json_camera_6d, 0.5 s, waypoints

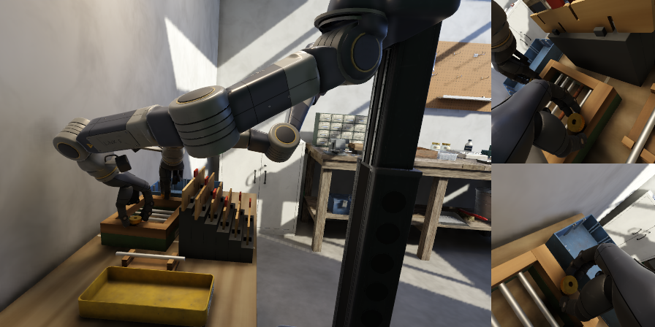R -258 97 863, -7 97 21, -32 -22 92, 33, tips 15 23 124, 24 71 125, 6 71 125, -10 40 66, -21 39 59. L -278 138 668, -6 98 21, -51 15 -84, 33, tips 15 -22 125, 24 -70 126, 6 -71 125, -10 -40 66, -22 -39 60. Base. Camera 369, 7 -98 -21
{"right": {"position": [-0.258, 0.097, 0.863], "rotation": [-0.944, 0.007, -0.330, -0.323, -0.222, 0.920], "gripper": 0.033, "thumb": [0.015, 0.023, 0.124], "index": [0.024, 0.071, 0.125], "middle": [0.006, 0.071, 0.125], "ring": [-0.010, 0.040, 0.066], "little": [-0.021, 0.039, 0.059]}, "left": {"position": [-0.278, 0.138, 0.668], "rotation": [0.856, 0.161, -0.491, -0.513, 0.152, -0.845], "gripper": 0.033, "thumb": [0.015, -0.022, 0.125], "index": [0.024, -0.070, 0.126], "middle": [0.006, -0.071, 0.125], "ring": [-0.010, -0.040, 0.066], "little": [-0.022, -0.039, 0.060]}, "base": [0.000, 0.000, 0.000]}

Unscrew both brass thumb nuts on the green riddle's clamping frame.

{"right": {"position": [-0.260, 0.098, 0.864], "rotation": [-0.944, 0.008, -0.331, -0.324, -0.221, 0.920], "gripper": 0.030, "thumb": [0.015, 0.026, 0.124], "index": [0.024, 0.070, 0.125], "middle": [0.006, 0.069, 0.125], "ring": [-0.010, 0.039, 0.065], "little": [-0.021, 0.039, 0.059]}, "left": {"position": [-0.279, 0.140, 0.669], "rotation": [0.857, 0.160, -0.490, -0.512, 0.151, -0.846], "gripper": 0.029, "thumb": [0.015, -0.026, 0.125], "index": [0.024, -0.066, 0.126], "middle": [0.006, -0.069, 0.126], "ring": [-0.010, -0.040, 0.066], "little": [-0.021, -0.039, 0.060]}, "base": [0.000, 0.000, 0.000]}
